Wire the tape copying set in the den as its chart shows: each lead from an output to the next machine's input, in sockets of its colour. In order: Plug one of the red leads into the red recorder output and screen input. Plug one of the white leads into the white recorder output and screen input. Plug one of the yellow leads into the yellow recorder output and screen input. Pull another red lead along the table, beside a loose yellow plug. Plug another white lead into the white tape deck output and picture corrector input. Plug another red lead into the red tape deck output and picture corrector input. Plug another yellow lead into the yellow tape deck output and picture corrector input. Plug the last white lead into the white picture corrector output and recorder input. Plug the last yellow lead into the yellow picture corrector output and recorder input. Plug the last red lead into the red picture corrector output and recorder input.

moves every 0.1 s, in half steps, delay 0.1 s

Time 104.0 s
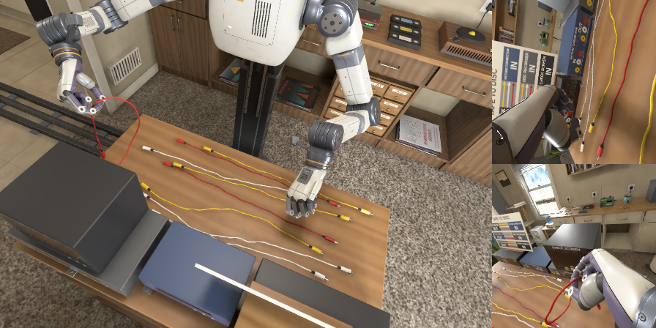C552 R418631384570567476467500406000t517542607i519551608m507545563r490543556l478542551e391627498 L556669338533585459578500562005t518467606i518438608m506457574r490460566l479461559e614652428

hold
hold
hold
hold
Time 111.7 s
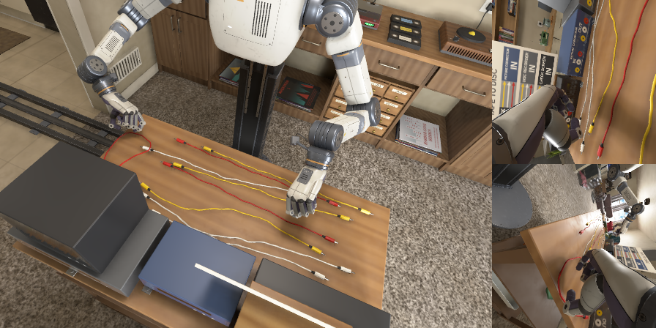C552 R412688419494585448599500489027t516518606i516576607m506543574r490541566l479539560e406634522 L556669338533585459578500562005t518467606i518438608m506457574r490460566l479461559e614652428

R479462422498492500500t501507498i501494498m500500498r500500498l500501498
R476450410498490500500t501505500i501495500m500500501r500500501l501500500
R472456397498488500500t501506500i500496501m500500501
R470478389496488500500t500501501i500496501m500500501l500500501
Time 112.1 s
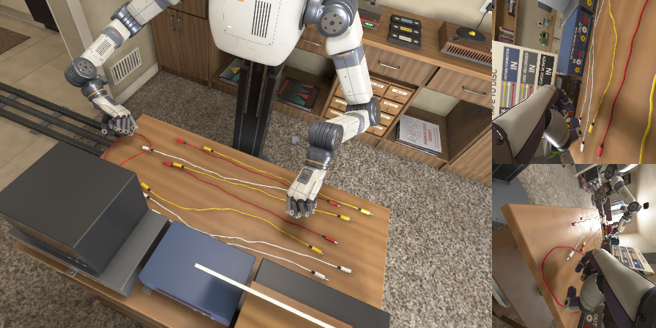C552 R408681404497584446600500494013t517527606i517567607m506543574r490540565l479539559e400637504 L556669338533585459578500562005t518467606i518438608m506457574r490460566l479461559e614652428

R470506385496488500500t500501500
R474524394498490500500
R478522414498490500500t500501499i500496499r500500499
R485510438t501507497i502490496m500500497r500500497l501500498
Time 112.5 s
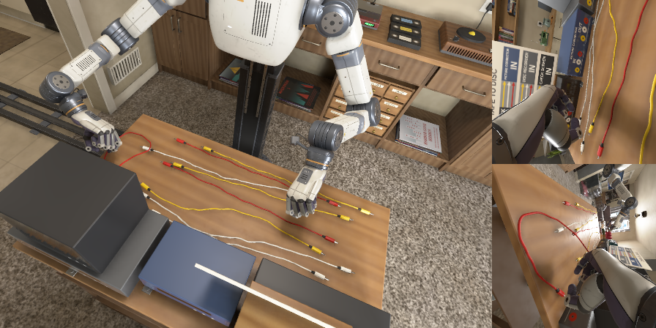C552 R403681386501583445600499501011t517529606i517565608m506543574r490541566l478539560e400640485 L556669338533585459578500562005t518467606i518438608m506457574r490460566l479461559e614652428

R491500468t500502499i500498499m500501500r500500499l501500500
R498498488t500499501i499502501m500500501r500500501
Rt500497502
hold
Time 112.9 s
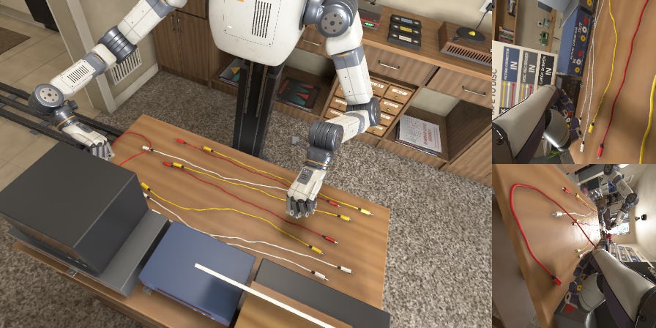C552 R401682377503583444600499504006t517532605i518562606m506544573r490540565l479539559e401640475 L556669338533585459578500562005t518467606i518438608m506457574r490460566l479461559e614652428

Ri500501500
R500500500500498500500
hold
hold
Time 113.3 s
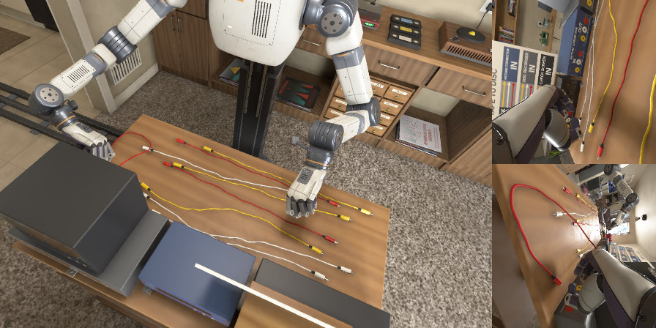C552 R401682377503583444600499505009t517530606i518564607m506543574r490541566l479539560e401640475 L556669338533585459578500562005t518467606i518438608m506457574r490460566l479461559e614652428

hold
R496522502500494500500
R494542504500486502500
R494554504500486502500
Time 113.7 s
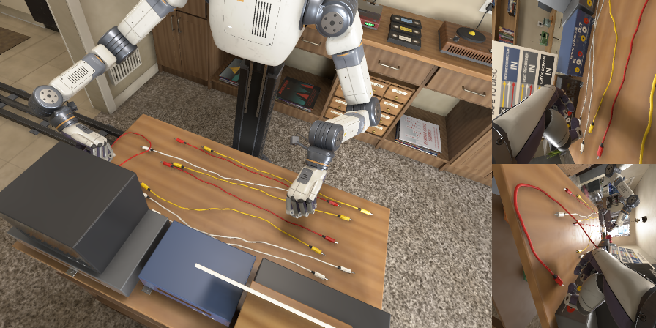C552 R401686378505583445600500509009t517530606i518564607m506543574r490541566l479539560e402640474 L556669339533585459578500562005t518467606i518438608m506457574r490460566l479461559e614652428

R496550500498490500500
R498542500500494500500
R500530500
hold
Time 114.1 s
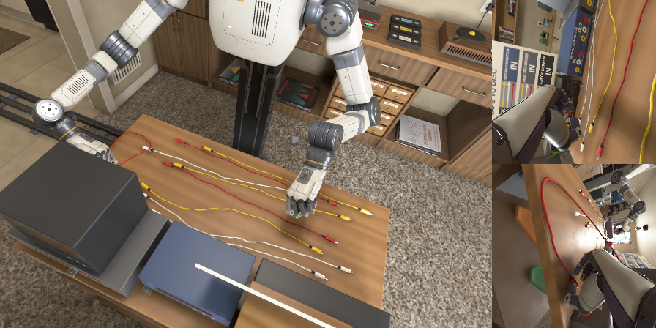C552 R400694378508583445599500514009t517530606i518564607m506543574r490541566l479539560e404641470 L556669338533585459578500562005t518467606i518438608m506457574r490460566l479461559e614652428

hold
R500504502
Ri500500501
hold
Rt500505500i500496500
hold
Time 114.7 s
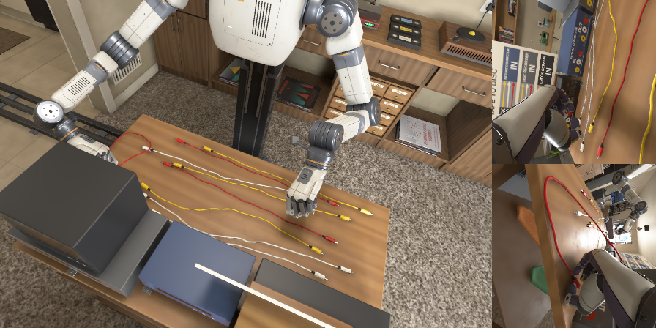C552 R400695378508583445599500514009t517530606i518564607m506543574r490541566l479539560e404641470 L556669338533585459578500562005t518467606i518438608m506457574r490460566l479461559e614652428

Ri500495500
R498504500i500496500
Ri500496501
Rt500497500i500496500
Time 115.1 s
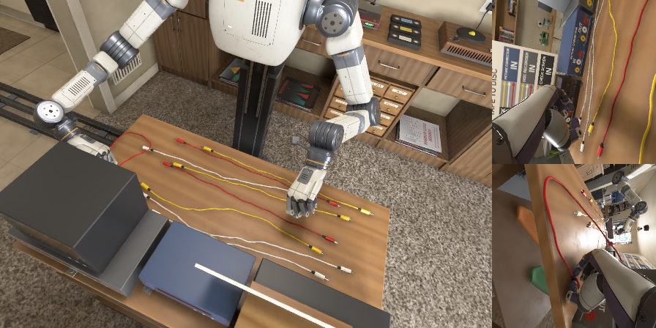C552 R400695378508583445599500514002t517535606i518560607m506543574r490541566l479539560e404642470 L556669339533585459578500562005t518467606i518438608m506457574r490460566l479461559e614652428

Rt500496500i500496500
Rt501503498i501496498m500500499r500500499l500500499
Rt502512495i502491495m500500497r500500497l500500497
Rt502517492i502488492
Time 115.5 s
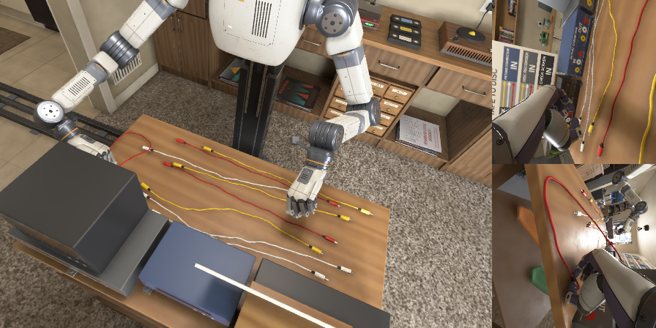C552 R400695378508583445599500514002t517533606i519557607m506543574r490541566l479539559e404642470 L556669338533585459578500562005t518467606i518438608m506457574r490460566l479461559e614652428

Ri502488493m500500497r500500497
Ri501487493m500500497r500500497l501500498
Rm500500497l501501498
Rm500500497r500500497l501501498
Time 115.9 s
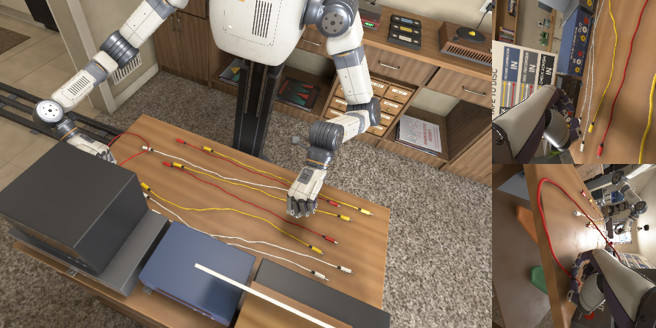C552 R400694378508583445599500514000t516535606i521557607m506543570r490540562l479539556e404641470 L556669339533585459578500562005t518467606i518438608m506457574r490460566l479461559e614652428

Rt504515491m500500497r500500497l500500498
R500500502
R498482510t504515491m500500497r500501497l500500498
R492462522500502500500
